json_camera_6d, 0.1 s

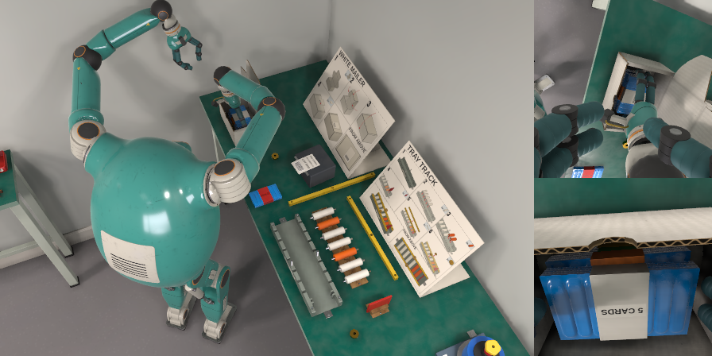R -110 -253 2100, 21 51 83, -36 -75 55, 118, tips 0 -68 146, 12 67 146, -12 67 147. L -273 -431 1925, 34 55 76, 76 -63 12, 30, tips 0 24 146, 12 -22 147, -12 -23 147. Base. Camera 1614, -2 -59 -81
{"right": {"position": [-0.110, -0.253, 2.100], "rotation": [-0.909, 0.416, -0.024, -0.360, -0.754, 0.550], "gripper": 0.118, "thumb": [0.000, -0.068, 0.146], "index": [0.012, 0.067, 0.146], "middle": [-0.012, 0.067, 0.147]}, "left": {"position": [-0.273, -0.431, 1.925], "rotation": [-0.545, -0.539, 0.642, 0.764, -0.634, 0.116], "gripper": 0.030, "thumb": [0.000, 0.024, 0.146], "index": [0.012, -0.022, 0.147], "middle": [-0.012, -0.023, 0.147]}, "base": [0.000, 0.000, 0.000]}

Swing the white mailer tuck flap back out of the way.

{"right": {"position": [-0.112, -0.264, 2.085], "rotation": [-0.909, 0.416, -0.024, -0.360, -0.754, 0.550], "gripper": 0.116, "thumb": [0.000, -0.066, 0.145], "index": [0.012, 0.064, 0.146], "middle": [-0.012, 0.065, 0.147]}, "left": {"position": [-0.273, -0.431, 1.925], "rotation": [-0.545, -0.539, 0.642, 0.764, -0.634, 0.116], "gripper": 0.030, "thumb": [0.000, 0.024, 0.145], "index": [0.012, -0.023, 0.147], "middle": [-0.012, -0.023, 0.147]}, "base": [0.000, 0.000, 0.000]}
